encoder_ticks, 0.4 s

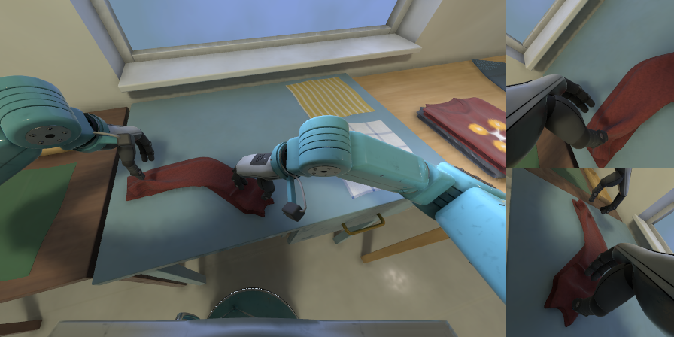R joints 72 28 -65 130 52 -82 30, 413 -2 830, 0 0 -100, 51 86 0, 46, tips 15 17 124, 21 77 125, 4 78 125. L joints 62 61 -40 133 56 -99 63, 468 268 855, -16 -3 -99, -98 -12 16, 47, tips 15 -16 124, 21 -78 126, 4 -78 126. Torso joints 168. Base. Head 0 54. Camera 204 0 1209, 58 0 -81, 0 -100 0
2863,2363,1308,3529,2637,1112,2389,46,15,17,124,21,77,125,4,78,125,2753,2738,1594,3566,2688,920,2763,47,15,-16,124,21,-78,126,4,-78,126,168,0,0,2048,2048,2666

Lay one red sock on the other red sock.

2900,2369,1348,3542,2693,1079,2401,46,15,16,124,21,77,125,4,78,125,2782,2683,1577,3547,2702,982,2609,48,15,-15,124,21,-79,126,4,-79,126,168,0,0,2048,2049,2666
